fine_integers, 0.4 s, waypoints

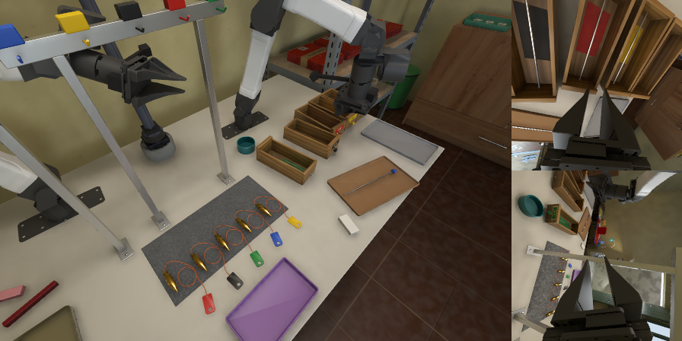R 142 77 1045, 66 68 -31, 10 33 94, 26. L 303 513 874, -6 25 -97, -19 95 26, 24. Camera 650 -97 1301, -54 41 -74, 62 78 -2
14226,7736,104542,6615,20932,14208,2649,30268,51316,87399,3086,-30630,-3957,2383

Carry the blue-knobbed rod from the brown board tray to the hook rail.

14236,7731,104516,6615,20933,14201,2601,34665,49577,87402,-3322,-30229,-4623,2368
